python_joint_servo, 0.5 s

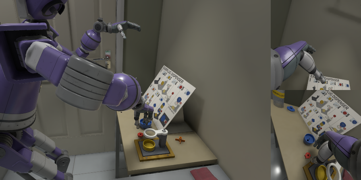R joints 118 76 -123 122 -136 35 -132, 442 -265 78, 0 -1 -100, 94 35 0, 38, tips 15 21 124, 24 74 125, 6 73 125, -10 40 66. L joints 65 37 -6 116 64 -55 47, 563 139 452, 37 -83 -42, -85 -11 -52, 96, tips 15 12 123, 21 -106 124, 4 -106 125, -13 -107 122. Torso joints 448. Base. Camera 102 -815 532, 43 81 -40, 89 -45 6
right.servo_j([2.054, 1.329, -2.145, 2.123, -2.368, 0.614, -2.301])
right.gripper.move(0.038)
right.move_thumb(0.015, 0.021, 0.124)
right.move_index(0.024, 0.074, 0.125)
right.move_middle(0.006, 0.073, 0.125)
right.move_ring(-0.010, 0.040, 0.066)
left.servo_j([1.135, 0.648, -0.098, 2.022, 1.123, -0.962, 0.816])
left.gripper.move(0.096)
left.move_thumb(0.015, 0.012, 0.123)
left.move_index(0.021, -0.106, 0.124)
left.move_middle(0.004, -0.106, 0.125)
left.move_ring(-0.013, -0.107, 0.122)
torso.move(0.448)
base.move(0.000, 0.000, 0.000)

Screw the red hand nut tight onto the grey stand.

right.servo_j([1.928, 1.277, -2.128, 2.066, -2.532, 0.560, -2.164])
right.move_thumb(0.015, 0.020, 0.124)
